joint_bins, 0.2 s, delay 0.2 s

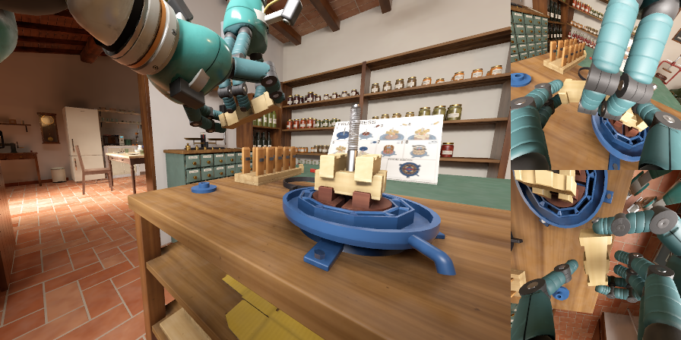R joints 132 55 -81 90 -66 97 105, 498 -87 212, -2 -1 -100, -77 63 1, 52, tips 0 -35 146, 12 35 147, -12 34 147. L joints 73 33 -40 135 -164 74 -27, 485 -79 203, 71 -66 -22, -60 -74 29, 91, tips 0 53 146, 12 -55 147, -12 -55 147. Torso joints 403. Base. Head -14 8. Camera 188 -22 150, 96 -24 -14, -24 -97 0

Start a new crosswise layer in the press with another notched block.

129 128 128 127 129 129 128 119 128 128 128 128 128 128 128 128 128 128 128 128 128 128 128 128 153 128 128 128 128 128 128 128 128 128 128 128 128 128 128 128
